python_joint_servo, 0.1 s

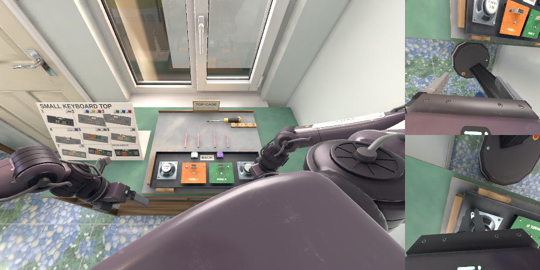R joints 68 98 -121 126 -42 -25 112, 202 -376 54, 0 0 -100, 12 99 0, 8. L joints 100 47 -121 120 -57 14 131, 329 122 175, -26 -25 -93, -46 -82 35, 110. Torso joints 772. Base. Head -30 55. Camera 117 -38 732, 49 -29 -82, -50 -87 0
right.servo_j([1.191, 1.711, -2.114, 2.193, -0.728, -0.435, 1.958])
right.gripper.move(0.008)
left.servo_j([1.747, 0.815, -2.112, 2.096, -0.994, 0.238, 2.283])
left.gripper.move(0.110)
torso.move(0.772)
base.move(0.000, 0.000, 0.000)
head.move(-0.524, 0.960)

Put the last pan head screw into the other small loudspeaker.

right.servo_j([1.190, 1.706, -2.115, 2.192, -0.727, -0.436, 1.964])
right.gripper.move(0.018)
base.move(0.000, 0.000, -0.001)
